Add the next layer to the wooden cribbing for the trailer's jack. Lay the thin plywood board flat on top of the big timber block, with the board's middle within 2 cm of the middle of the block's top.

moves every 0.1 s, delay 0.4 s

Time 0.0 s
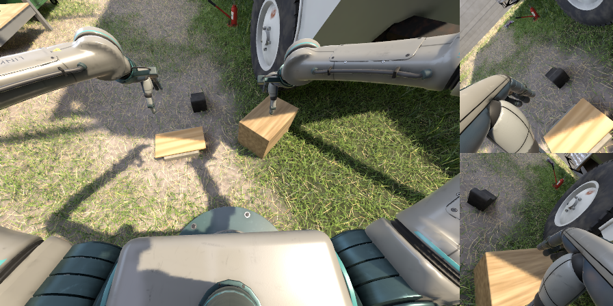C560 R536599363499600501494499600093t515490622i521603619m504605623r487605619l472601598e590523273 L436592356500600500507500400093t515510622i521397619m504395623r487394619l472398598e392535258

hold
R500502500 L500502500
R500508500e500508500 L500508500e500508500
R500517500e500517500 L500516500e500517500
R500523500e500522500 L500523500e500522500
R500527500e499522501 L500527500e500523501
R500526500e499521501 L500526500e500522501
R500521500e500521500 L500522500e500521500
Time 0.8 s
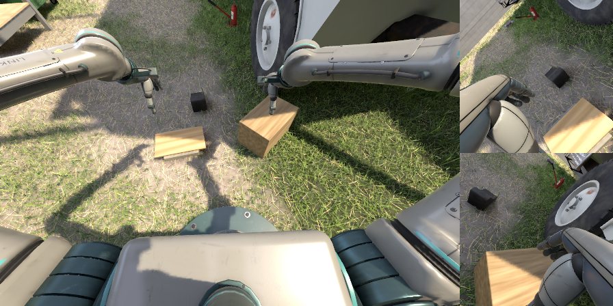C560 R536599363499600501494499600093t515490622i521603619m504605623r487605619l472601598e590522273 L436593357500600500507500400093t515510622i521397619m504395623r487394619l472398598e392534258

R500518500e501521499 L500519500e500520500
R500520500e500521500 L500520500e500521500
R500522500e500521500 L500521500e500521500
R500519500e500520500 L500519500e500520500
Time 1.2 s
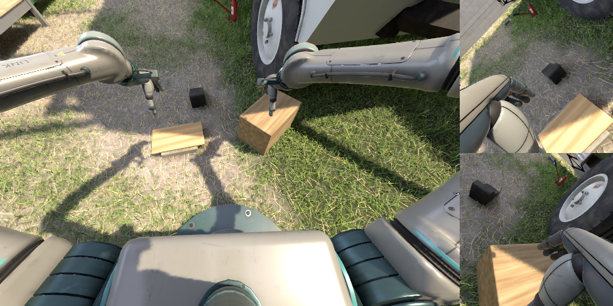C560 R536601363499600501494499600093t515490622i521603619m504605623r487605619l472601598e590522274 L436594356500600500507500400093t515510622i521397619m504395623r487394619l472398598e392534258

R500513500e501520498 L500513500e500519499
R500506500 L500506500
R500501500
hold
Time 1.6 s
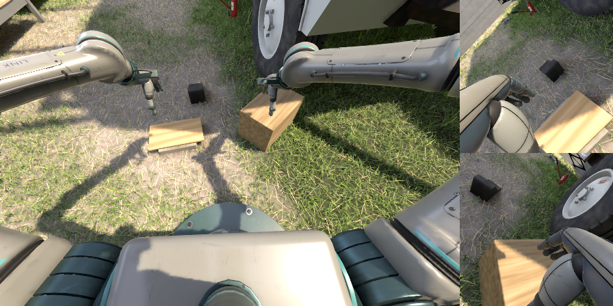C560 R536601363499600501494499600093t515490622i521603619m504605623r487605619l472601598e590522274 L436594356500600500507500400093t515510622i521397619m504395623r487394619l472398598e392534258

R500501500
hold
R498501500499501500500t500506500i500495502m500494500r500494500l500496502
R489506500496507500500t500512500i500489503m500488500r500488500l500492504
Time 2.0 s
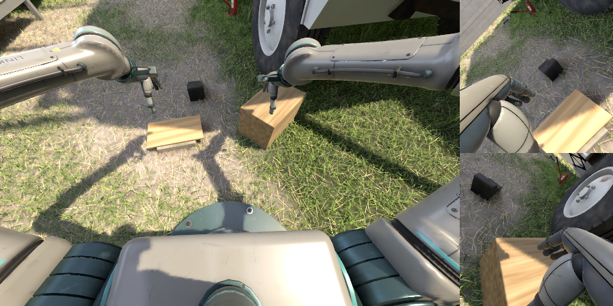C560 R536599363499600501494499600093t515490622i521603619m504605623r487605619l472601598e590523273 L436592357500600500507500400093t515510622i521397619m504395623r487394619l472398598e392535258

R478512501493514500500t500511500i500489503m500488500r500489500
R466517500491522502500t500511500i500490502m500488500r500490500l501495503
R461520498490528505500t500512500i500490501m500488500r500489500l501494502e446496523
R458522496491531508500t500511500i500488501m500488500r500489500l501493503e450501521
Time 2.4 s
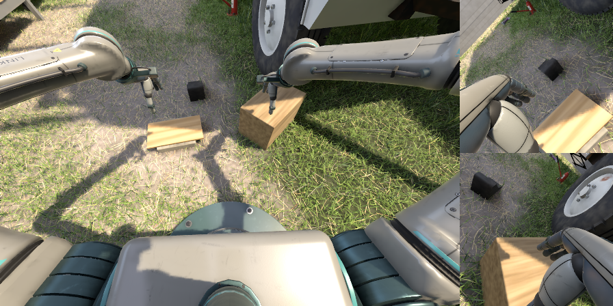C560 R535599363499600499496501600093t515493622i521601620m504602623r488602620l472599600e590523273 L436593357500600500507500400093t515510622i521397619m504395623r487394619l472398598e392535258

R460522495493531511500t500508500i500486500m500488500r500490500l500492503e458504516
R464521495496531514500t500506500i500487500m500488500r500489500l500494502e467505511
R468521495497530516500t500505500i500489500m500489500r500488500l500491502
R470523495497529518500t500505500i500495500m500494500r500494500l500489502
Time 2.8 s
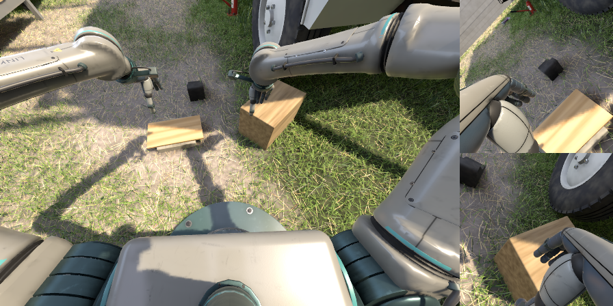C560 R520607362491599486530516594063t515508622i521587623m504586623r488587620l472591603e570519282 L436593356500600500507500400093t515510622i521397619m504395623r487394619l472398598e392535258

R473523496498528519500t500506500i500497500m500496500r500494499l500490502
R476525497497527520500t500507500l500493501
R478525498497526520500t500501500e493511510
R479529499496527521500t501507498i500494499m500497499r500499500
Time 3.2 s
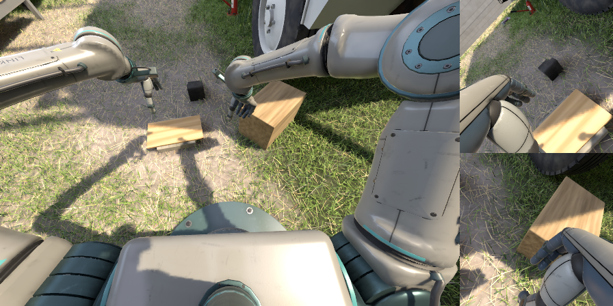C560 R504616360464593490563533570040t515516622i521571623m504571623r488573620l472581606e555521287 L436592356500600500507500400093t515510622i521397619m504395623r487394619l472398598e392535258

R480530501494526521500t500504500i500499500m500500499
R482532503493525521500t501510498i500496499m500498499
R484534505492525521500t501515496i500493499m500497499
R486536508490524520500t499499500i500502500m500501500
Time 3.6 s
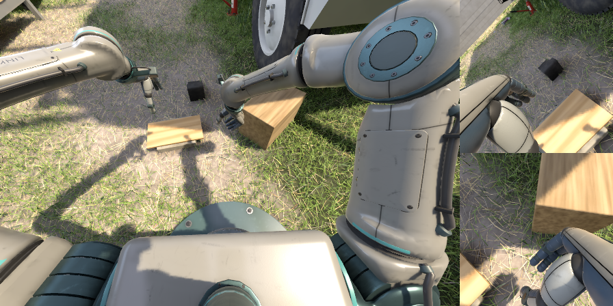C560 R492627359437577506573557539033t515522622i521569623m504569623r488570619l472572608e549525291 L436592356500600500507500400093t515510622i521397619m504395623r487394619l472398598e392535258

R487538510489523519500m500502501
R490531509491519515500
R494522507494513510500
R497511504497506506500
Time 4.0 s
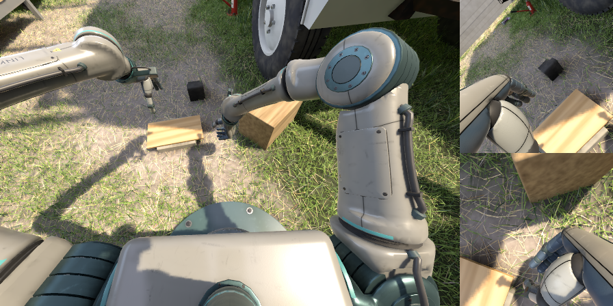C560 R484641362421556526559581504015t516534619i521563622m504566622r488569619l472572608e547534298 L436592357500600500507500400093t515510622i521397619m504395623r487394619l472398598e392535258

hold
R501500501500500500500
hold
R500502500
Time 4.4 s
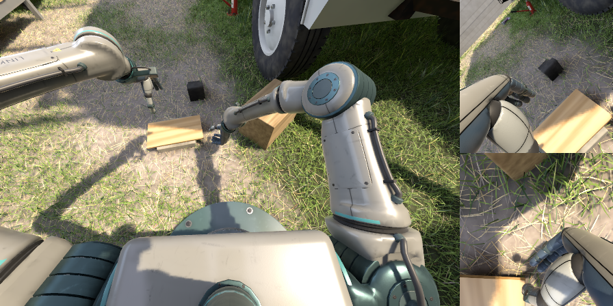C560 R480653366420544540540590481027t515526622i521569623m504569623r488569619l472572608e549548305 L436592356500600500507500400093t515510622i521397619m504395623r487394619l472398598e392535257

R498510500
R495519502
R492525504
R490524506
R487519507
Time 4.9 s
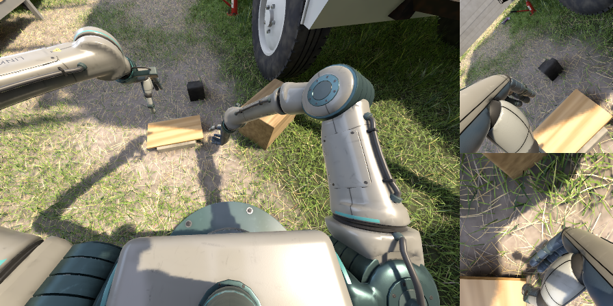C560 R480653366420544540539590480028t515526622i521569623m504569623r488569619l472572608e550550305 L436592357500600500507500400093t515510622i521397619m504395623r487394619l472398598e392535258

R483512508
R481505509
R480502510
R481500510
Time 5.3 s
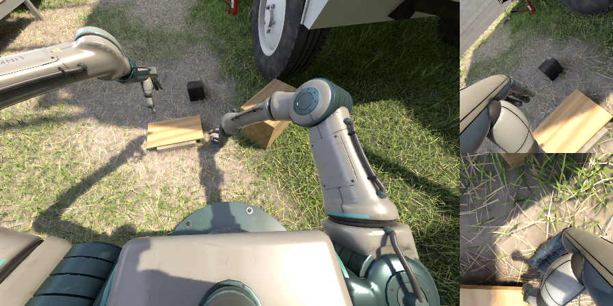C560 R477663368420544540539590480028t515526622i521569623m504569623r488569619l472572608e546559307 L436592356500600500507500400093t515510622i521397619m504395623r487394619l472398598e392535258

R481500509
R482499509
R484500508
R488500506
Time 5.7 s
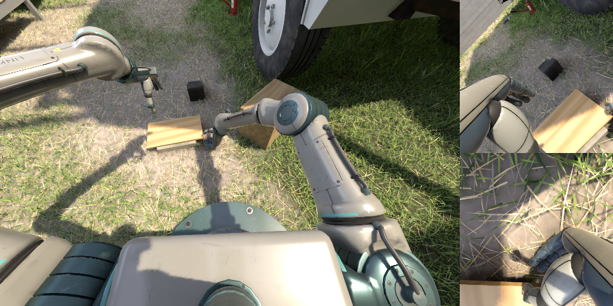C560 R469666372420544540539590480028t515526622i521569623m504569623r488569619l472572608e539566308 L436592357500600500507500400093t515510622i521397619m504395623r487394619l472398598e392535258

R490500505
hold
hold
hold
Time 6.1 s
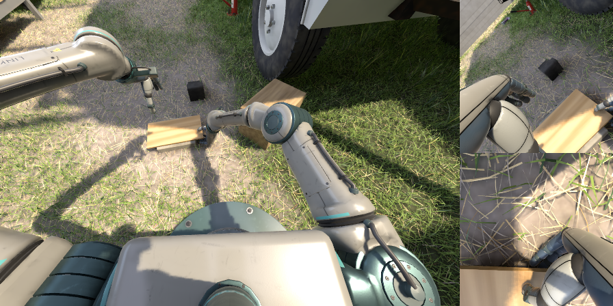C560 R461666376420544540539590480028t515526622i521569623m504569623r488569619l472572608e533572307 L436592357500600500507500400093t515510622i521397619m504395623r487394619l472398598e392535258

R500499500t500505500i500498500m500495500r500496500l500496500
hold
R500498500i500498500m500495500r500496500l500496500
R500498500t500504500i500497500m500495500r500496500l500496500
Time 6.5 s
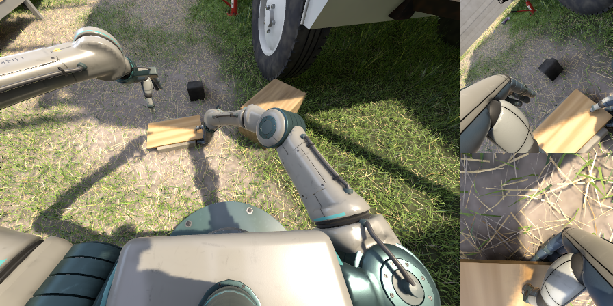C560 R459666377420544540539590480028t515526622i521569623m504569623r488569619l472572608e531574306 L436592356500600500507500400093t515510622i521397619m504395623r487394619l472398598e392535258

R500498501m500495500r500496500l500495500
R500499500501500501500t500503500i500497500m500495500r500496500l501499500
R500499500504500507500t500503500i500497500m500495500r500496500
R501499500507500513500t500503500i500497500m500495500r500496500
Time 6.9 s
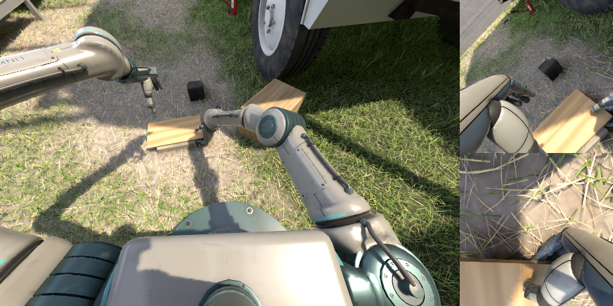C560 R458665377420544540539590480019t515531622i521567623m504564623r488565619l472568608e531574306 L436593356500600500507500400093t515510622i521397619m504395623r487394619l472398598e392535258

R501498499509499515500t500503500i500502500m500500499r500495500
R500494499510499516500t500504500r500495500
R500492499509499516500t501511496i500494499m500494498r500498499l500498500
R499490499509499516500t503523488i499485496m501489496r501495498l500497500
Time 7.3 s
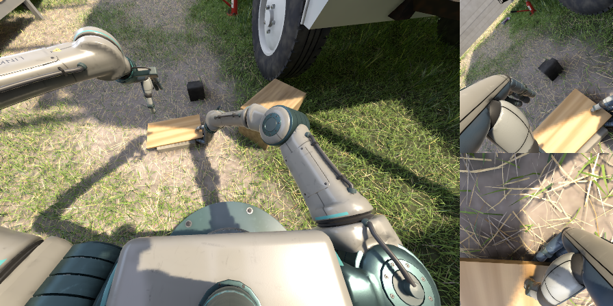C560 R458665377417536542533593484011t515535622i521563623m504558623r488560619l473566608e533573307 L436592356500600500507500400093t515510622i521397619m504395623r487394619l472398598e392535258

R499488500510500516500t505532481i499479494m501487495r501493497l500496500
R498485501510500517500t505529483m501487494r501495498l500496500
R497481501510499517500t504530483m500486494l500496500
R496476502510499517500t504531482l500496500
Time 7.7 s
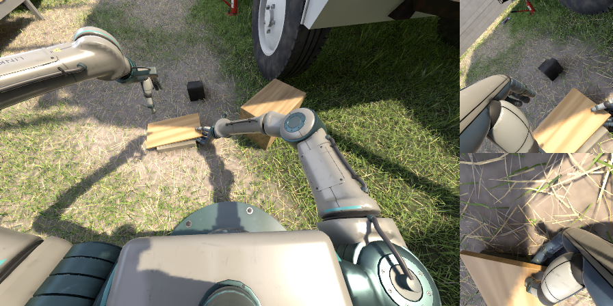C560 R458661377411510544510599498007t515538621i521561622m504558623r487559620l473566608e547578309 L436593356500600500507500400093t515510622i521397619m504395623r487394619l472398598e392535257

R493471504510499517500t504533480i499487495r500499500l500496499
R491469506509500516500t504533480l500496499
R492475506506501510500
R491479505l500502500
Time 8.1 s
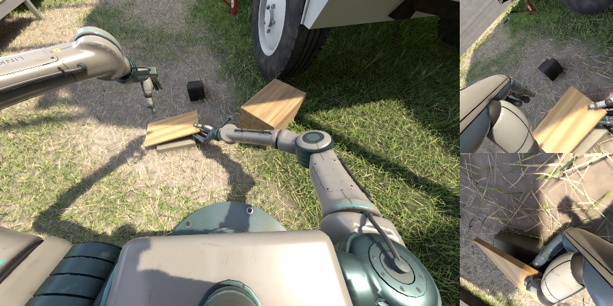C560 R457653377411482543487598513004t516537622i521557622m503556623r488555618l473561608e561596305 L436593356500600500507500400093t515510622i521397619m504395623r487394619l472398598e392535257

R493487502
R497495500
Rl499503500
R500498500
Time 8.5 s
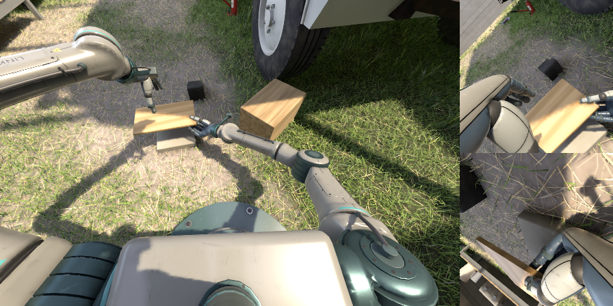C560 R454641379416464540471593523004t515538622i521557621m503556623r488555619l473556607e562610298 L436593356500600500507500400093t515510622i521397619m504395623r487394619l472398598e392535257

R502498500500500502500
R510495501l500503501
R520491502e519499497
R533486500500501501500m502487494l500501500e532492497
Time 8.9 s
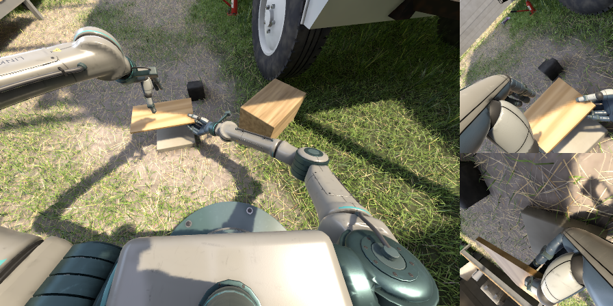C560 R453639380416464540471593523004t515538622i521557621m503556623r488555619l473560607e562608300 L436593356500600500507500400093t515510622i521397619m504395623r487394619l472398598e392535257

R544482497500502501500l500495499e543486494
R547481492500502501500e546484490
R546482488500502501500l500499500e546484486
R546484484500503501500e545483482
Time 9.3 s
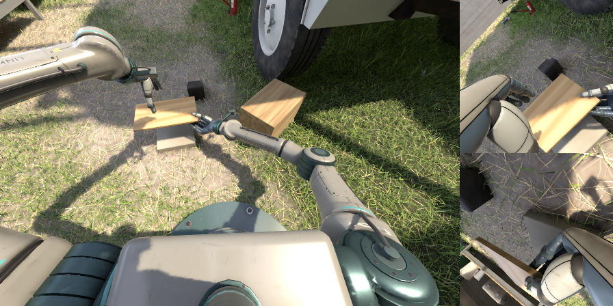C560 R459636380416463541470593523004t515538622i521557621m503556623r488555619l473564608e566607299 L436592356500600500507500400093t515510622i521397619m504395623r487394619l472398598e392535257

R546484482500504501500e543483478
R546484480500504501500m502486493
R544485479500504501500
R545486478500505501500
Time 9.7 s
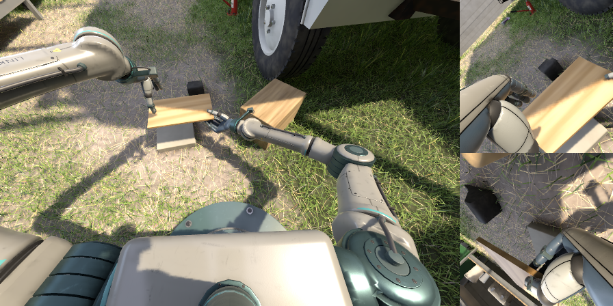C560 R480629376418464544472593524004t515538622i521557621m502556623r488555619l473560607e585599296 L436592356500600500507500400093t515510622i521397619m504395623r487394619l472398598e392535257

R544486477500505501500t504533480m504486493r499501500e533486464
R544488477500506501500e529487462
R544488478501506501500e526490458
R545488478501507501500e524493453
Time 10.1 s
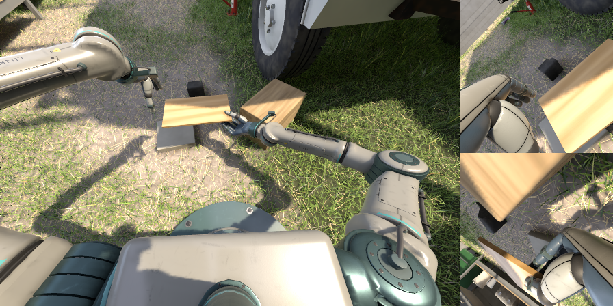C560 R500623368421465551474593525004t515537622i521557621m501556623r488555619l473561608e603591285 L436593356500600500507500400093t515510622i521397619m504395623r487394619l472398598e392535257

R544489478500508501500t503533480r501497499e520492452
R545490479500510501500
R545490481501511501500
R544491485501511501500
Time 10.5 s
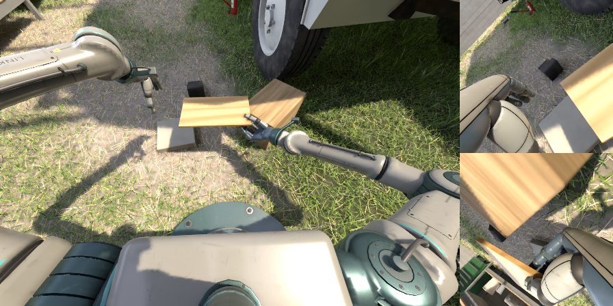C560 R520618358426465558477593527004t515537622i521557621m502556623r487556619l473561608e617584269 L436593356500600500507500400093t515510622i521397619m504395623r487394619l472398598e392535257

R545493489501513502500e504475468 Le500500501
R545496495501515502500
R539500502500516501500m503485492
R535503513501517501500
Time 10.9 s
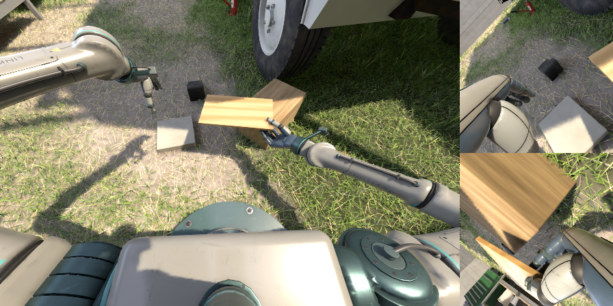C560 R541615350436466569482594530004t515537622i521557621m502556623r488555618l473561608e624577248 L436592356500600500507500400093t515510622i521397619m504395623r487394619l472398598e392535257

R530506522501518501500
R522509531500518501500
R516511537500517501500
R510511534500513501500
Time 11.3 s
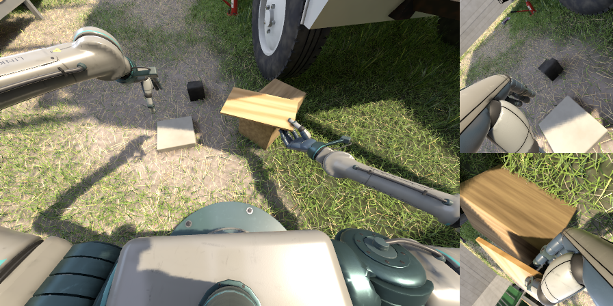C560 R561614349453465581488594533004t515537622i521557621m502556623r488555618l473561608e625568237 L436592357500600500507500400093t515510622i521397619m504395623r487394619l472398598e392535258

R505508526500509500500
R501503513500505500500
R499501504
hold
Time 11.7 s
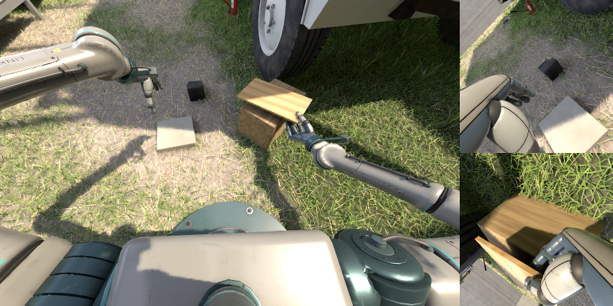C560 R571618363475465590496594535004t515537622i521557621m502556623r488555618l473561608e625575244 L436593356500600500507500400093t515510622i521397619m504395623r487394619l472398598e392535258

R499499501
R499499501t502533480i499488496m503484492r500499500
R499503501500502500500
R500508501497503498500
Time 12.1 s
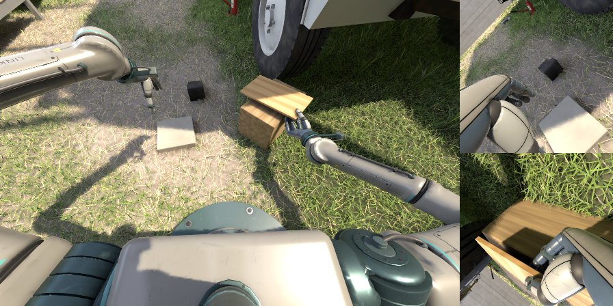C560 R572620367481466592499594534004t515537622i521557621m502556623r488555618l473561608e623580250 L436593356500600500507500400093t515510622i521397619m504395623r487394619l472398598e392535258

R500509501493501498500
R500508501492500498500
R499506500492500499500
R499505500493500499500m503483491r500497499
